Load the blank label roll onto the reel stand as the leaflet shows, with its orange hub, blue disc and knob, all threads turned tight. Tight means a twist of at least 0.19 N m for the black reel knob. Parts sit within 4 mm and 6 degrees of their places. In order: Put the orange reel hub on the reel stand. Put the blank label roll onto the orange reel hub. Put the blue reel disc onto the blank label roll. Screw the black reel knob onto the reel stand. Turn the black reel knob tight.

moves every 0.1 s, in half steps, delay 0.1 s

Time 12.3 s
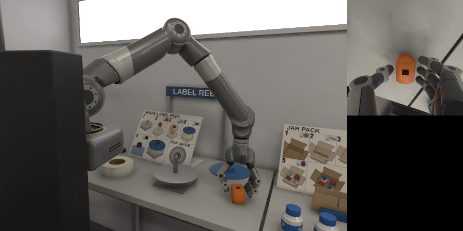C510 R566610462500600500600500492060t500458676i530541678m500541678r470541678e500466465

Rt500510500i500490500m500490500r500490500
Rt500512500i500488500m500488500r500488500
R500500500t500503500i500497500m500497500r500497500
Rt500504499i500500499m500499499r500500499
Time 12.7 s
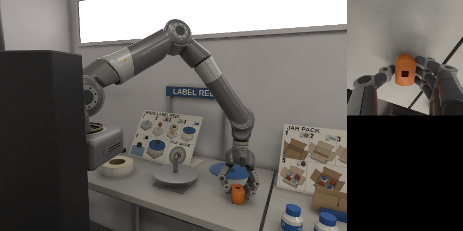C510 R566611462500600500600500492044t500465676i530533678m500533678r470533678e501467465

Rt500510497i500497499m500497499r500497499
Rt500513496i500494498m500494498r500494498
R499496501500498500500
R493480507500492500500t500513496i500492498m500491498r500492498
R482460515500484500500t500513497
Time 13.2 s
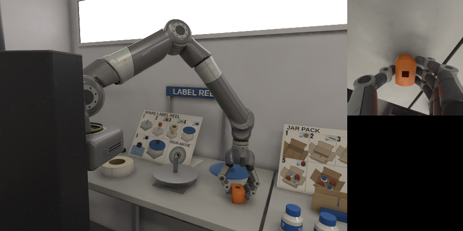C510 R566610462500600500600500494043t500467675i530533678m500533678r470533678e501467465

R463442531500474500500i500492499
R445432546500464500500r500492499
R435430556499458501500
R427432557499456501500
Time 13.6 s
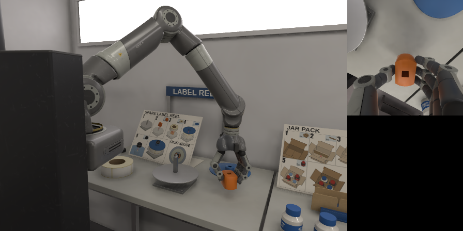C510 R557597470501600501599499516043t500467675i530532678m500533678r470533678e492456465

R423436556499456501500
R420438553499456501500
R415442550499456501500
R408448546500456503500
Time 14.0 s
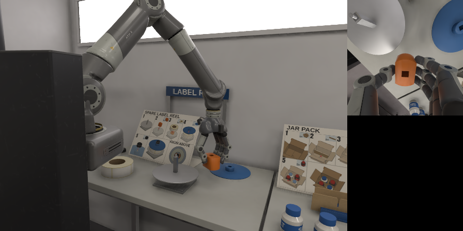C510 R540583482501600500588499548043t500466675i530532678m500533678r470532678e477443463

R402454540500456503500
R399460535499456501500
R401468530499458501500
R409476528499460501500
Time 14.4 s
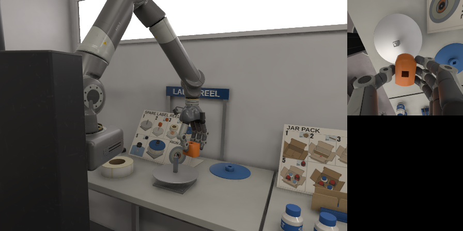C510 R518574491501600500566499575043t500466675i530532678m500533678r470532678e462433457

R432490519499466501500
R455502514500474503500
R479504507
R494500503
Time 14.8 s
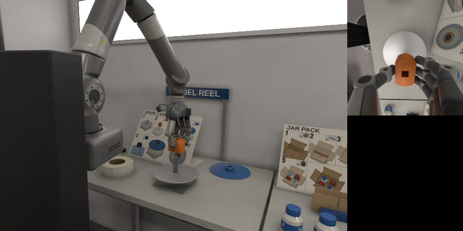C510 R504572495500600500547500588043t500466675i530532678m500533678r470532678e454429453

R499498499500500500500
hold
hold
R501520499501498501500
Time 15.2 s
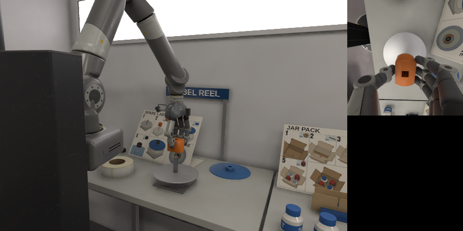C510 R504572495500600500547500588043t500466675i530532678m500533678r470532678e454429453

R504538496501496501500
R504538496
R500530500
R497534500500500500500
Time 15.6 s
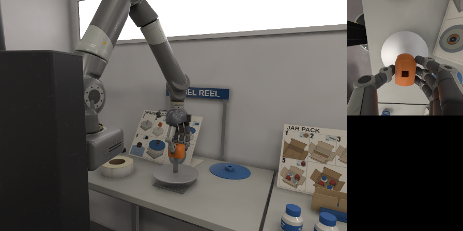C510 R505579495499600501545500589043t500466675i530532678m500533678r470532678e458431456

R500542500
R503558500
R500568500
R500556500
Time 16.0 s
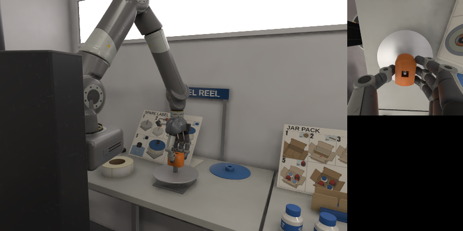C510 R505591495499600500545500589043t500466675i530532678m500532678r470532678e463436463

R500538500
R500518500t500514496m500493499
hold
hold
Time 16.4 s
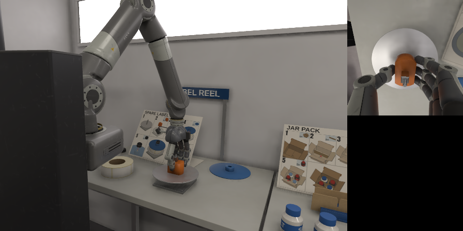C510 R505598495500600500546500589043t500466676i530532678m500532678r470532678e468441467

Ri500494499m500494499r500494499
Rt500498502i500507502m500507502r500507502
Rt500469504i500526503m500532503r500526503
Rt500433493i500557496m500562494r500557496
R500502500t500427483i500568487m500573482r500568487
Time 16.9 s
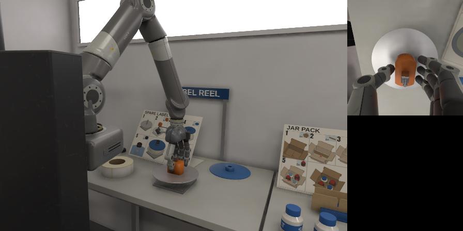C510 R505598495500600501545500589076t500452679i530548681m500552681r470548681e468441467

Rt500444480i500552485m500552481r500552485
Rt500469483i500532484m500528485r500532484
Rt500484490i500517489m500511493r500517489
Rm500505496
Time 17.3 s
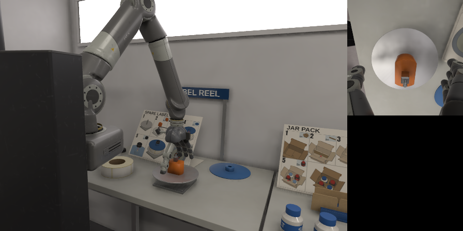C510 R505598495500600501545500589152t500388662i530612665m500615662r470612665e468441467

Rt500495496
R497498500t500507506i500496502m500496502r500496502
R477492508t500514511i500487508m500487509r500487508
R452486519m500487509
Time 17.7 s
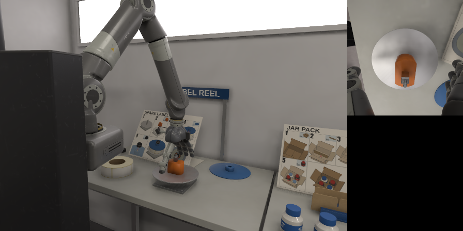C510 R504598495500600501546500589152t500385660i530616662m500615662r470616662e468441467

R421488531499500499500t500507505i500490507m500490507r500490507
R398494539t500501501i500498501m500497502r500498501
R387500544t500504502i500497501m500497501r500497501
R385500546t500502501i500498502m500498501r500498502
